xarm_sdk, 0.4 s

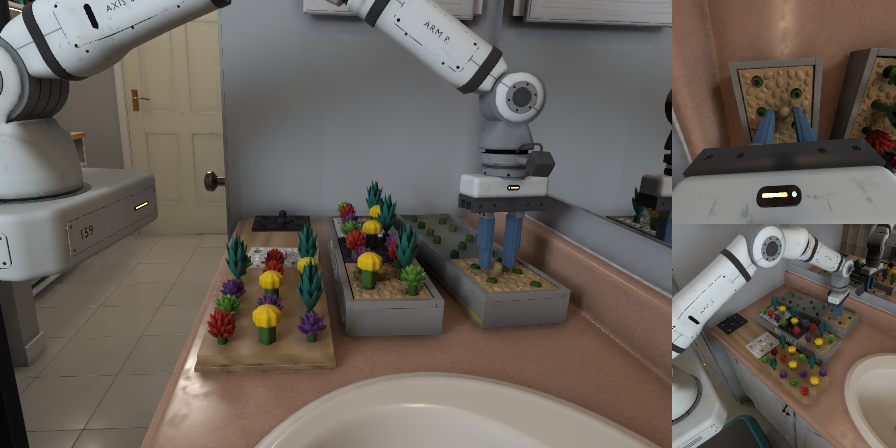R 755 15 71, 2 -7 -100, -95 -30 0, 27. Base. Camera 577 -630 302, -8 96 -28, 100 9 2
arm.set_servo_cartesian([754.6, 15.1, 70.5, 179.9, -4.2, -72.5])
arm.set_gripper_position(209)
base.move(0.0, 0.0, 0.0)

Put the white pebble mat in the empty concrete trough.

arm.set_servo_cartesian([739.7, 19.6, 103.9, 180.0, -4.0, -72.7])
base.move(0.1, 0.0, 0.0)
